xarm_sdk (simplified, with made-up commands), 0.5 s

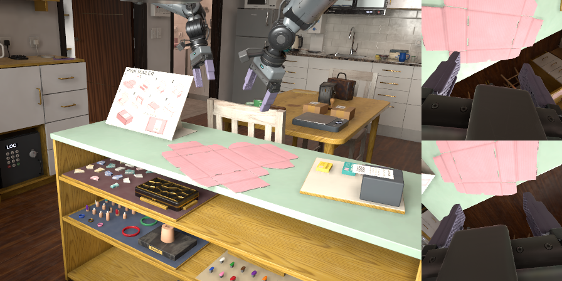R 247 -167 295, 0 45 -89, 1 -89 -45, 94. L 273 211 284, 0 -42 -91, 0 -91 42, 94. Base. Camera -425 -1088 509, 47 83 -30, 88 -48 4
right.set_servo_cartesian([246.7, -167.0, 294.7, -153.0, 0.0, 0.6])
right.set_gripper_position(850)
left.set_servo_cartesian([273.0, 210.5, 283.9, 155.2, 0.2, 0.0])
left.set_gripper_position(850)
base.move(0.0, 0.0, 0.0)

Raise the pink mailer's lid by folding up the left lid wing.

right.set_servo_cartesian([191.6, -101.8, 224.2, -157.2, -0.2, 0.6])
right.set_gripper_position(301)
left.set_servo_cartesian([304.2, 237.1, 175.6, 167.8, -0.1, 0.7])
left.set_gripper_position(171)
base.move(-0.1, 0.0, 0.0)
